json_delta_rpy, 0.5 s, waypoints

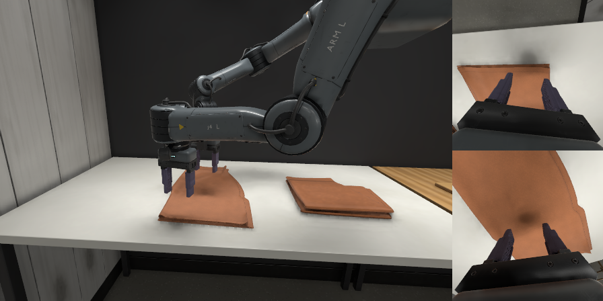R 450 -107 103, 0 0 -100, -100 -1 0, 60. L 445 98 102, 0 0 -100, 100 1 0, 60. Base. Camera 133 625 380, 30 -92 -26, -95 -32 2

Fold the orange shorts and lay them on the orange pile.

{"right": {"position": {"x": -0.8, "y": 6.7, "z": -0.4}, "rotation": {"roll": 0.0, "pitch": 0.0, "yaw": -0.5}}, "left": {"position": {"x": 4.5, "y": 1.2, "z": 0.6}, "rotation": {"roll": 0.0, "pitch": -0.1, "yaw": 0.0}}, "base": {"forward": -0.1, "left": -0.1, "turn_left": 0.0}}
